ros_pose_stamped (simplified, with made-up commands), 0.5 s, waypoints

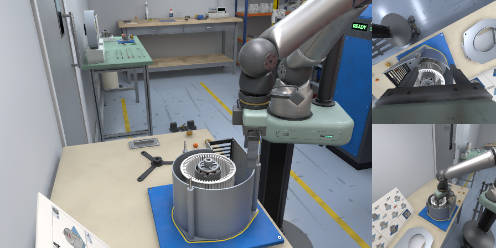R 511 -179 225, -1 0 -100, 100 1 -1, 81. Base. Camera 1137 -239 586, -90 -13 -42, -13 99 -2
pose: {position: {x: 0.5105, y: -0.1787, z: 0.2246}, orientation: {x: -0.702, y: -0.712, z: 0.004, w: 0.002}}
gripper: {position: 0.0811}
base: {forward: 0.0000, left: 0.0000, turn_left: 0.000}

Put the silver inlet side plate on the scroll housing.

pose: {position: {x: 0.6159, y: -0.1368, z: 0.1552}, orientation: {x: -0.776, y: -0.630, z: 0.002, w: -0.002}}
